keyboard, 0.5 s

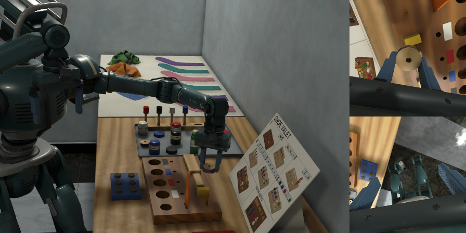R -279 461 1077, 0 100 0, -74 0 -67, 110. L 157 725 1311, -3 100 -8, -94 0 35, 40. Base. Camera 859, 2 39 92, 100 -5 0

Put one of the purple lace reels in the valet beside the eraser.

L> a6 f29 s66 x10
